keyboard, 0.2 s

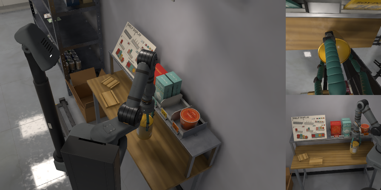R 61 1298 1123, -1 100 0, 95 1 -32, 106. Base. Camera 1512, 2 68 73, 100 -4 0

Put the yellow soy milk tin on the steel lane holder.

> r11 w1 i1 e3 x6
